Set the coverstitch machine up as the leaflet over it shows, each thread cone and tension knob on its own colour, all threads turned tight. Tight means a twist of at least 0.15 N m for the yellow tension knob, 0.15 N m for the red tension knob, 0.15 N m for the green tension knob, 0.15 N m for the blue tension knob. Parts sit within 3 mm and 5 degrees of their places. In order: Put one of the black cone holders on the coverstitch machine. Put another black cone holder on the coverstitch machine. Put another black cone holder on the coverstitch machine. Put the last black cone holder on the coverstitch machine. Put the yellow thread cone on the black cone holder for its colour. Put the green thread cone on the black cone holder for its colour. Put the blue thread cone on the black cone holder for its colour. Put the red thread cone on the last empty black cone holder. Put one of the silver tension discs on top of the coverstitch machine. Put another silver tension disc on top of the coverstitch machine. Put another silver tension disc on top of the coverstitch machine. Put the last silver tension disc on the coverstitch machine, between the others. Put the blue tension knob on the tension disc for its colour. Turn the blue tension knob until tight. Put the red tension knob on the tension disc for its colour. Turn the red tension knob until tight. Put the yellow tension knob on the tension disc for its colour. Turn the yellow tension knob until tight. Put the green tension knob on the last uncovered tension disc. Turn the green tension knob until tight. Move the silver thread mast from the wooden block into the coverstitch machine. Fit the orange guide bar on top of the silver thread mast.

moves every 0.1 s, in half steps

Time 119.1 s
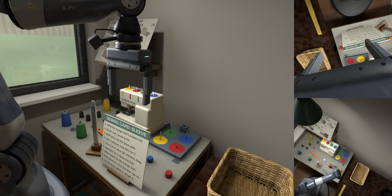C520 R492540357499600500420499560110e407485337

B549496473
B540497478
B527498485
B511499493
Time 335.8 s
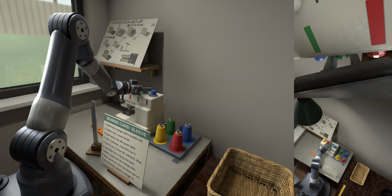C520 R507567475584515552448500585029e439495390

hold
hold
hold
R495498496
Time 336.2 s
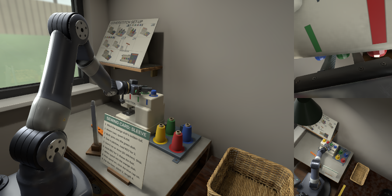C520 R507567474585516551448500586039e439495390

R477492485
R452486471
R430482456496498505500
R417484447490496510500
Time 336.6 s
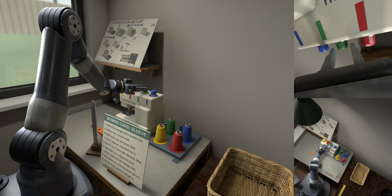C520 R498565469584517551448501585039e434491384

R414488444481490515500
R419496448475486519500
R424498451474484520500
R427500454474482520500
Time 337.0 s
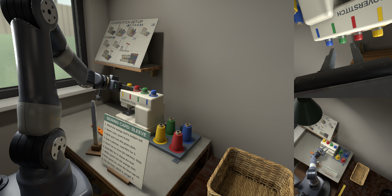C520 R481563459577533554441506581039e427486362

R430502454474480520500
R431504452473478519500
R431504452474476518500
R435502457478476516500
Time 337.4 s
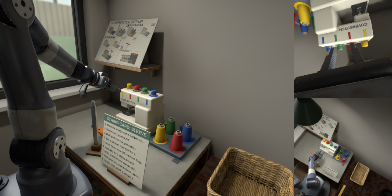C520 R464564447561556556427512567039e425485342

R445502463482478514500
R461502472485484509500
R480500487491492505500
R494500498
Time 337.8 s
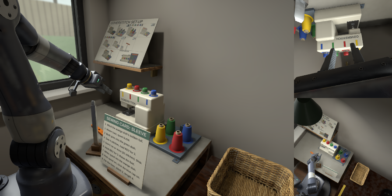C520 R455564441550566557418513556039e426487332

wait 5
R503500500
hold
hold
hold
R500496500
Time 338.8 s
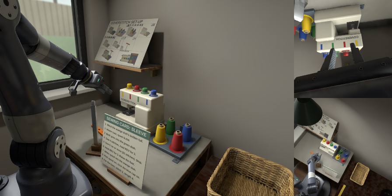C520 R455564442549566556418513556039e425487333

R500488500e500488500
R503476500e500474500
R503464500e500464500
R500454500e500462497
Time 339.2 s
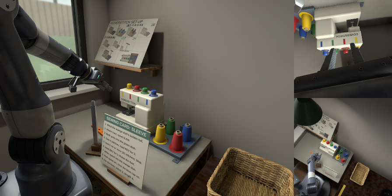C520 R455559442549566556418513556039e425482332

R500450500e499460494
R501454498e501460496
R501458498e500460497
R500462500e500460500
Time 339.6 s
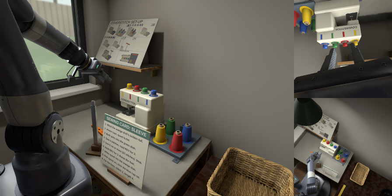C520 R455550442549566556418513556039e425473332

R500462500e500460500
R503460500e500460500
R503460500e500460500
R501460498e500460500
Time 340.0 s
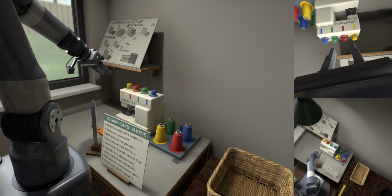C520 R455541442549566556418513556039e425465332

R500462500e500460500
R500462500e500460500
R501462498e500460500
R501460498e500460500
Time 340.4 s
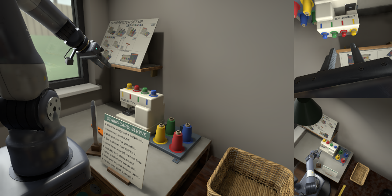C520 R455531442549566556418513556039e425456332

R501460498e500460500
R502466501e499458504
R502478501e500464507
R501492498e499482504
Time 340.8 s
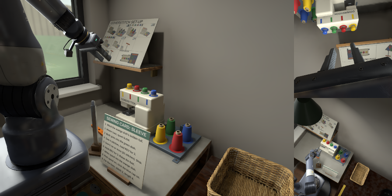C520 R455524442549566556418513556039e425447333

R501498498
hold
hold
hold
R495512486494496505505
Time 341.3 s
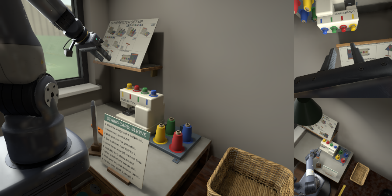C520 R455524442549566556418513556039e425447333

R490528470485492509500
R486540456479488514500
R482548448475486516500
R480552444474484518500
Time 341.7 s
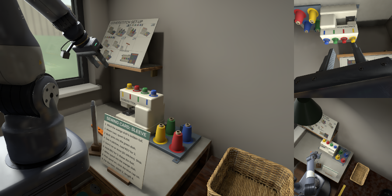C520 R452532433538578550413513548044e424448329

R481552443474482518500
R481552445474480518500
R480552447474480518500
R482554448475480519500
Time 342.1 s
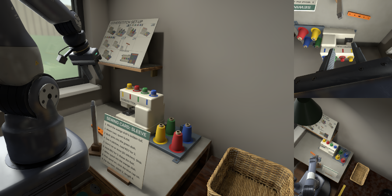C520 R447544421521590537406508533044e421448327

R483558449478480519500
R486562459482480514500
R491564473487484510500
R497560488492490507500
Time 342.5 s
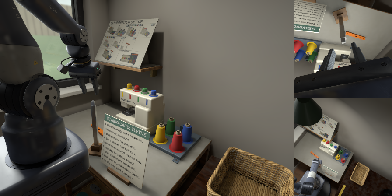C520 R444557412506596527402501519044e420447335

R500550500
R500528503
hold
hold
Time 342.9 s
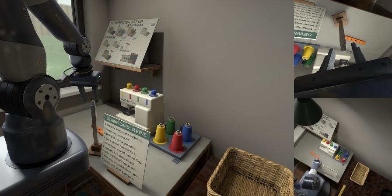C520 R444564412504597525401500517044e423445342

R502518504
R504536511
R505544514
R503542512
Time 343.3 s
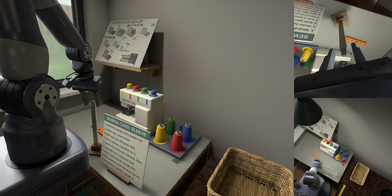C520 R445571414505597525401500517044e426445352

R501542511
R501540511
R502528507
R502514504
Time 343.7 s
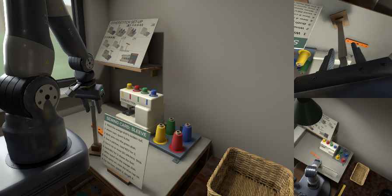C520 R445579416505597525401500517044e430446365

hold
hold
R501500498
hold
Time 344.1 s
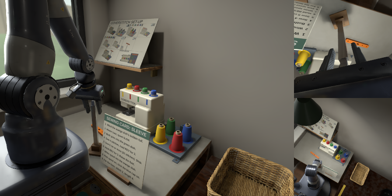C520 R445580417505597526401500517044e431446366

R501500498500500500468
hold
hold
hold
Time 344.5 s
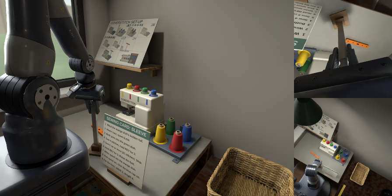C520 R445580417505597526401500517020e431447367

hold
hold
R500496500
R501480498
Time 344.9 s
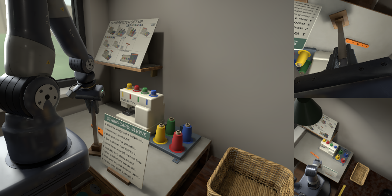C520 R445579417505597525401500517020e431446366

R501462498
R503448500
R509440502500502500500
R530442508498504499500
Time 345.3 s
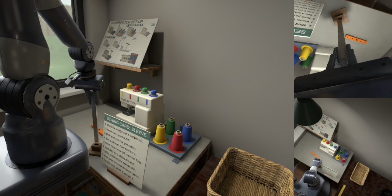C520 R446567417505597525402500518020e426445353

R549450515496506499500
R570456524494510498500
R589462528495512496500
R598470530495512496500
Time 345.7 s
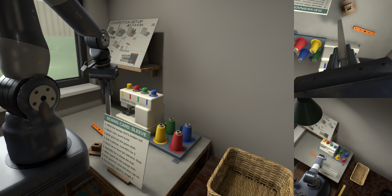C520 R460559422507597522403502524020e427445353

R598474530495512496500
R600476531495512496500
R598480533497512498500
R601482532497512498500
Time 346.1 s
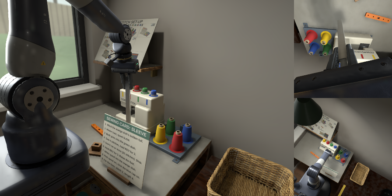C520 R484554430511598517406504533020e435446363

R600482531498510496500
R600482531498510496500
R598482530498512496500
R598484533498512496500
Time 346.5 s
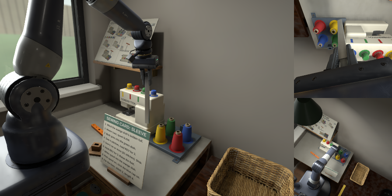C520 R506550437514598514409507541020e446450373

R598486533500510497500
R600490534501510496500
R598494533501512496500
R597498534502512497500
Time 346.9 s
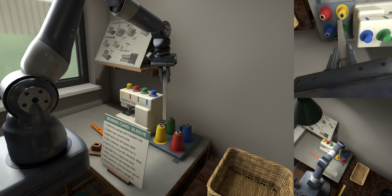C520 R528549445517598512413509548020e459457383

R597502534504512498500
R595508538506512499500
R592516541507512498500
R587528544509514502500
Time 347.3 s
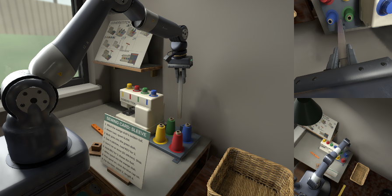C520 R549552454518597515418507557020e474470391

R577540544510516503500
R556546533510512503500
R535546524508508503500
R519544515506506502500
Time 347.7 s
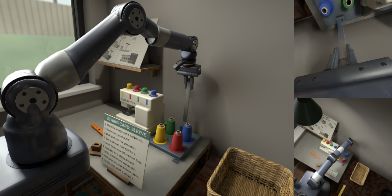C520 R560563461516597519423500564020e485485398

R510542507
R504524501
hold
hold
hold
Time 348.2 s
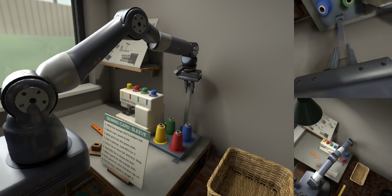C520 R561567461516597520423500564020e487489399

hold
hold
R497498498
R494496498
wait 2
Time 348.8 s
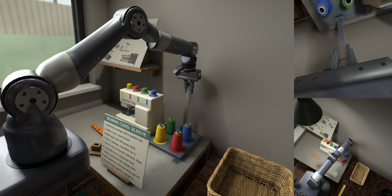C520 R561567462516597520423500564020e486488399

hold
R500504500
R499510502
R499508502
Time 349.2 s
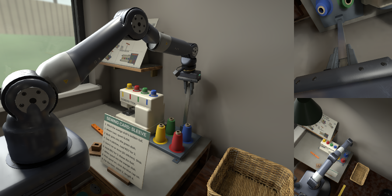C520 R561569462516597520423500564020e487489399

hold
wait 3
R500500497
R500504497
R498508499
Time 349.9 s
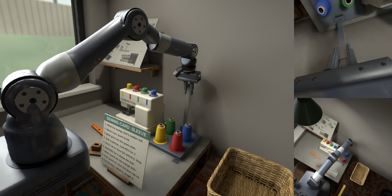C520 R561569462516597520423500564020e487489399

R498510499
R498510499
R500510497
R498508499
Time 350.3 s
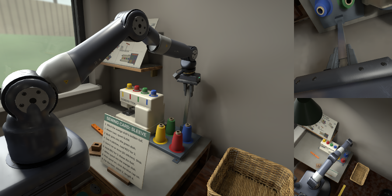C520 R561572462516597520423500564020e487490400

R498508499
R498508499
R500510497
R500510497
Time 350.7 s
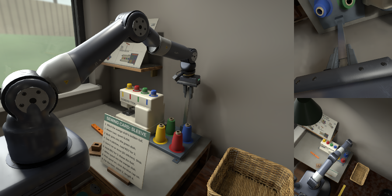C520 R561574462516597520423500564020e488491400

R498508499
R498508499
R498510499
R498510499
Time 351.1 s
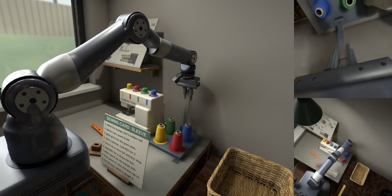C520 R561577462516597520423500564020e488492400

R498510499
R500508497
hold
hold
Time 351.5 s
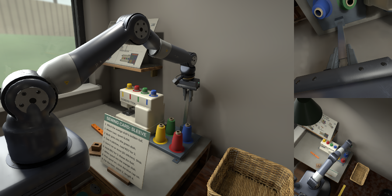C520 R561579462516597520423500564020e489492400

hold
R498500499500500500524
hold
hold
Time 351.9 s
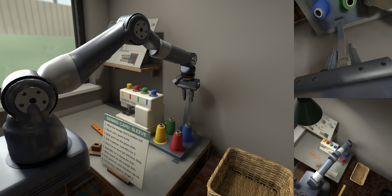C520 R561579462516597520423500564034e489493401

hold
hold
hold
R496486495
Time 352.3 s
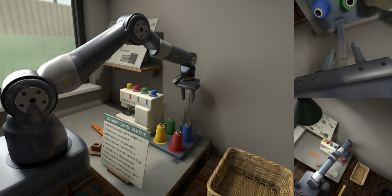C520 R561579462516597520423500564044e489493401

R492462491
R487436485
R483420482
R475424480500504500500
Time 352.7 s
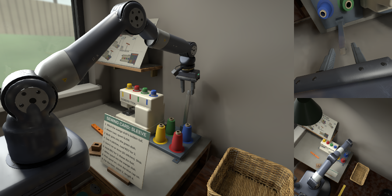C520 R558565459517597520424500565044e485485397

R461442478497510500500
R441462475493518502500
R420476473492526504500
R405488472492532501500
